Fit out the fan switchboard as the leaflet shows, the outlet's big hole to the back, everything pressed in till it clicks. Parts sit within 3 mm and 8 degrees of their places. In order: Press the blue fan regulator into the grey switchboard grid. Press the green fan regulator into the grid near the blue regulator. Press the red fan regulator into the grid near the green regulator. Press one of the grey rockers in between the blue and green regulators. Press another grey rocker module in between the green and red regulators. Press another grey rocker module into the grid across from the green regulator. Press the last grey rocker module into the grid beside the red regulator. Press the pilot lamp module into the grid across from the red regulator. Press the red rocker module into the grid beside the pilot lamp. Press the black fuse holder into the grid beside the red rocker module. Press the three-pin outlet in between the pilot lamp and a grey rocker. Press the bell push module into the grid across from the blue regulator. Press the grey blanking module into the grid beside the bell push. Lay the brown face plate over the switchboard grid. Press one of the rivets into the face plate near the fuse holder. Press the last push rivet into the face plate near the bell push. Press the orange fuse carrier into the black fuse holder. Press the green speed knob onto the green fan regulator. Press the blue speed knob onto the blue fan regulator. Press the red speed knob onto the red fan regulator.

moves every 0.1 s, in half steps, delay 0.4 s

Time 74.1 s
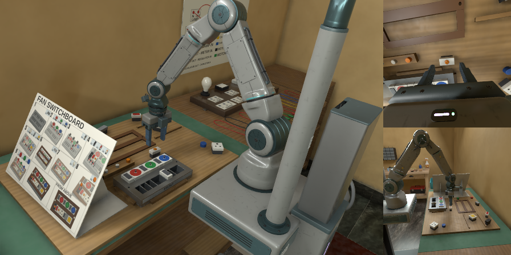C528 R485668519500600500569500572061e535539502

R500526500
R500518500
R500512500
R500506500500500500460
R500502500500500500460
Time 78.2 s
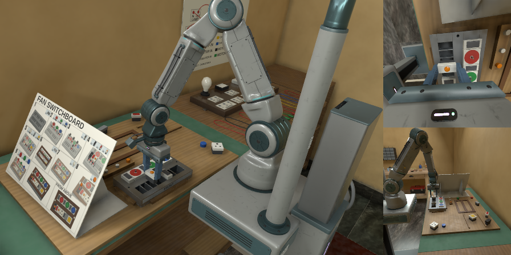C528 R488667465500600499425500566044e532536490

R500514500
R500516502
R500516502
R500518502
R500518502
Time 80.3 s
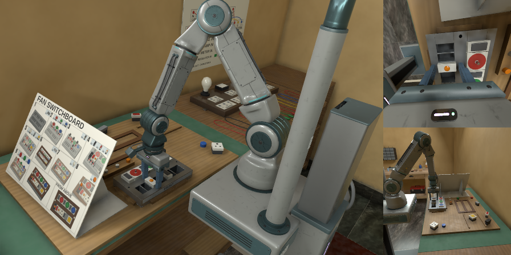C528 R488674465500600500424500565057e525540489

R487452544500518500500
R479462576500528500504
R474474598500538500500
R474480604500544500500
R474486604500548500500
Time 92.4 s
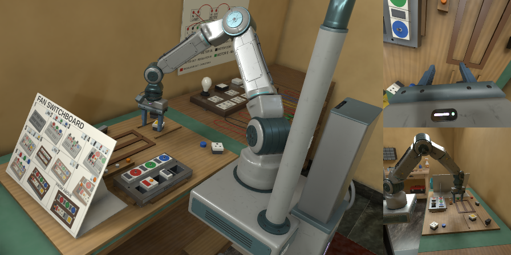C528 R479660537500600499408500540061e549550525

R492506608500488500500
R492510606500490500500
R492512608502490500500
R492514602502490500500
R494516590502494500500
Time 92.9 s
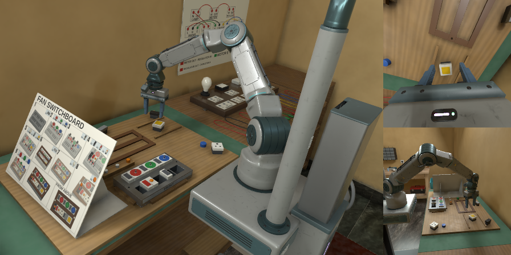C528 R477661567500600500404500529061e550564537

R495520570502496500500
R497524550
R497520530
hold
R498500502
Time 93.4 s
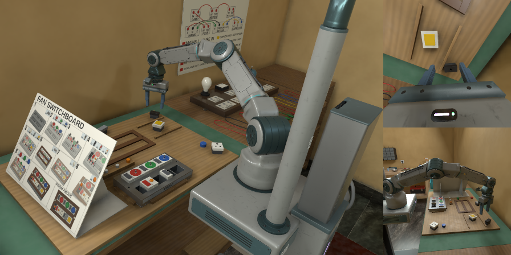C528 R475664594500600499402500520061e543583544

hold
hold
hold
R500518498500498500500
R500534496
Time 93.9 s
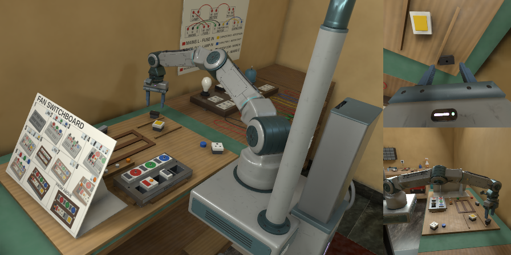C528 R474668602500600500402500519061e539591545

R500540498
R502532500
R500524500
R500518500
R500512500
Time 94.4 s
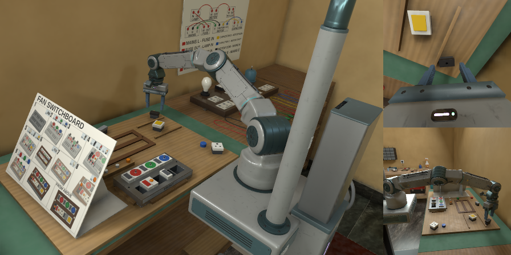C528 R474670601500600500402500519061e539593546

hold
R500502500
R500500500500500502460
R500500498500500502460
R500500500500500500460
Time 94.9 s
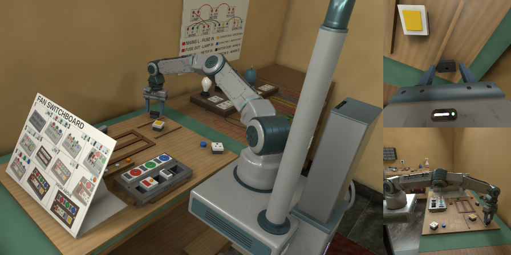C528 R474678601500600500402500519061e539596546

R498500500500500500490
R498496500500500500490
R500472500500500500490
R500448494
R503436468500502500500e526444494
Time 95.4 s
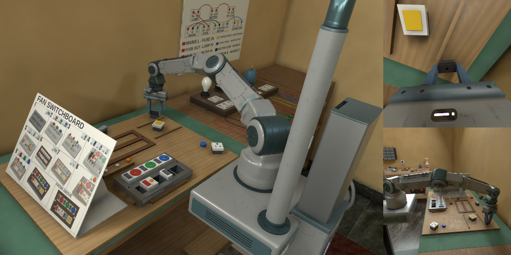C528 R474678601500600500402500519044e539596546

R503438436500506500500
R506450410500508500500
R504466394498510500500
R504478386498510500500
R506482386498512498500
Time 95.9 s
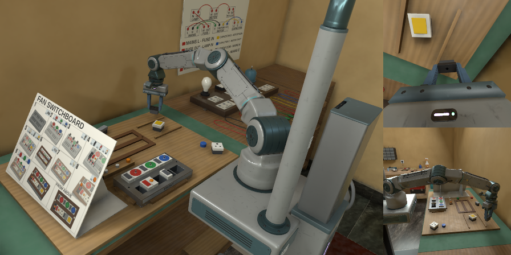C528 R474669598500600500402500519044e541589545

R506486386498512498500
R504488386498512500500e509444464
R504490384498514500500e505448462
R504490384498514500500
R502492384498514500500
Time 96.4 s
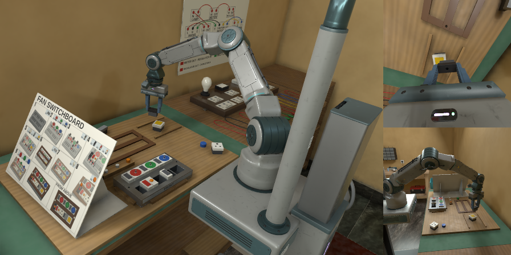C528 R475661574499600501404499527044e549566538

R504494386498514500500
R504496386500514498500
R504498386500514498500
R504500386498514500500
R504500386498514500500
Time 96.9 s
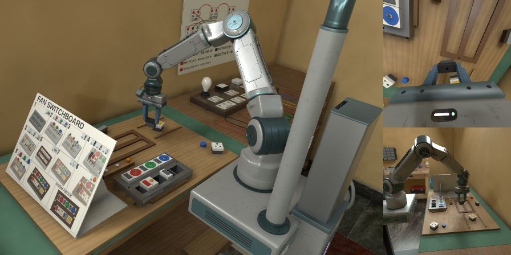C528 R477658543500600500408499539044e550551526

R506500386500514500500
R504502386500512500500e477480452
R504504386498512500500
R504506388498512500500
R504508386500510498500
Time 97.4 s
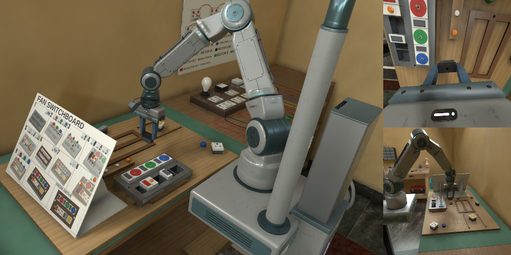C528 R478657509500600500415500552044e544541511

R504510388500508498500
R504514398498508500500
R504516414498506500500
R503520434500504500500
R503522454500502500500
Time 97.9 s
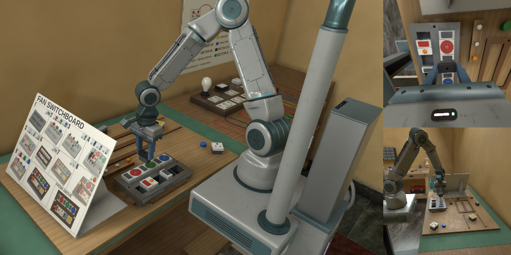C528 R479659478500600500421500561044e537536497

R500514478
R500504494
hold
hold
R500510502
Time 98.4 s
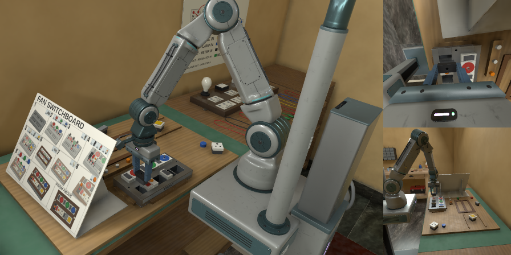C528 R480664457500600500424500565044e527537486

R500520502
R500522500
R500518498
R502516500
R500514500
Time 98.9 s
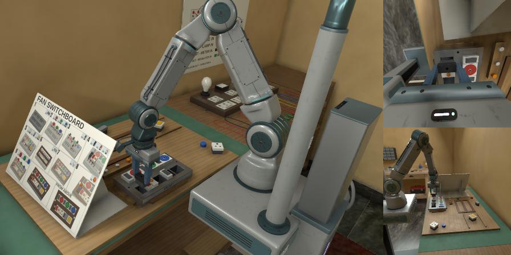C528 R480665456500600500424500565044e526538486

R500514500
R500514500
R502514502
R502516502
R502518502
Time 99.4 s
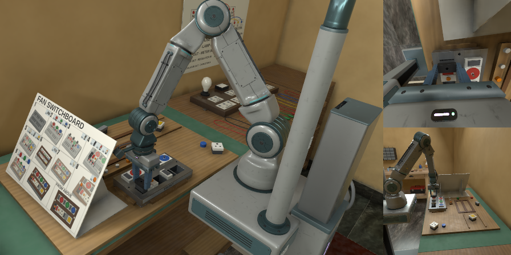C528 R480670456500600500424500565044e522540486

R502518502
R502520502
R502524502
hold
R502514502
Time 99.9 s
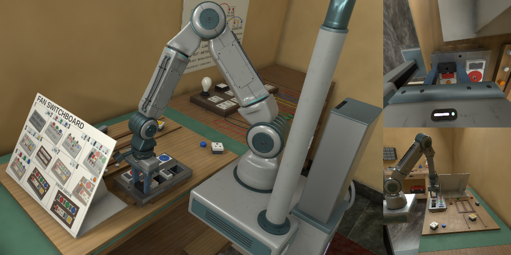C528 R480674456500600500424500565044e520542485

R502506502
R502496502
hold
R502494502
hold
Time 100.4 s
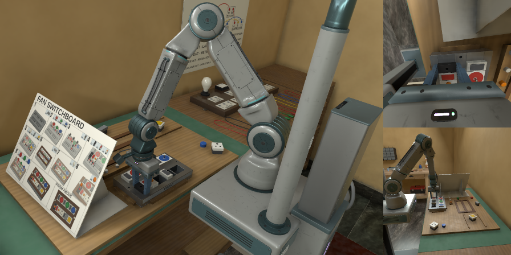C528 R480675456499600500424499565044e518543485

hold
hold
R502496502500500500513
hold
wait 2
R500488500
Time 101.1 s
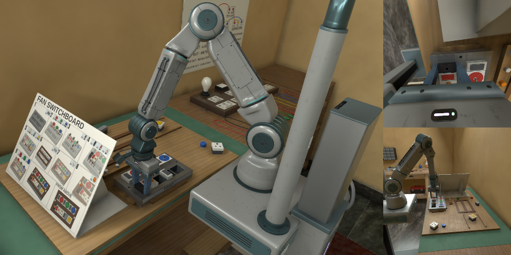C528 R480675456500600500424500565044e519543485

R502464502500502500500e528482513
R518450520500506500500
R539452549500510500500
R559462569500514500504
R567474577500518500500
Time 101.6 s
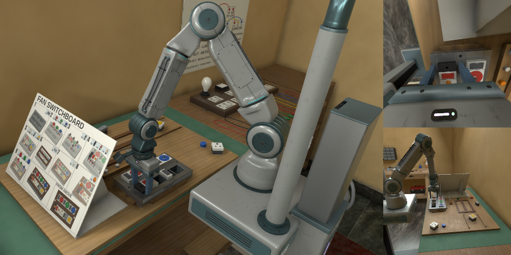C528 R480674456500600500424500565057e520542485

R571482581500520498500
R570488583500522498500
R570490585500524500500
R570492583500526500500
R572496583500526500500
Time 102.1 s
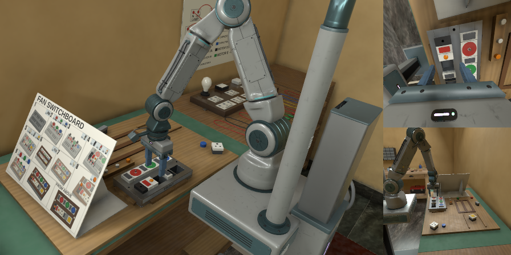C528 R492663469499600500432499573061e539532489

R570498583500526500500
R570498585500526498500
R570500585502526498500
R572504585502524500500
R572506583500524500500
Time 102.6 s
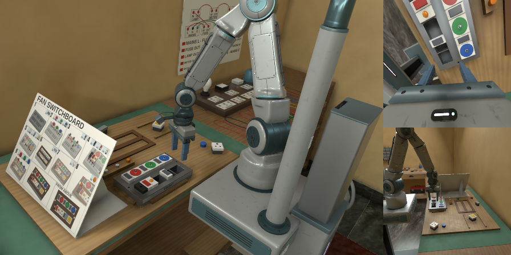C528 R511660492499600499450500586061e557527491

R570508583500522500500
R570510583502522498500e539512533
R565514577502518498500
R559516569500514500500
R547520557500510500500
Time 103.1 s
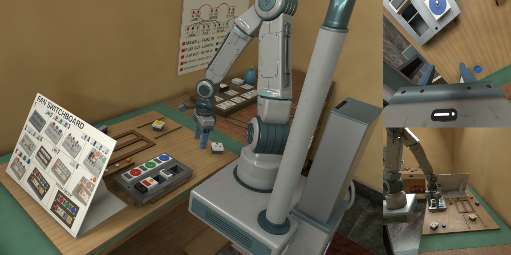C528 R530661515499600499471500596061e569526494

R531526539502506498500
R518522522
R506510510
R502502502500502500500
hold
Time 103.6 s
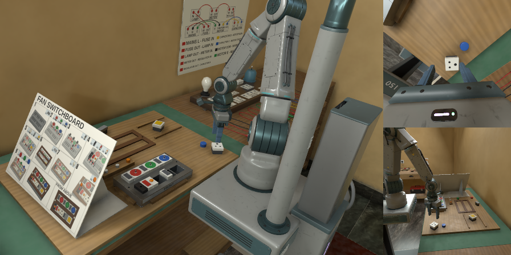C528 R547665535499600499487501599061e579530504

hold
R502518498
R504534498
R502538500
R500534500
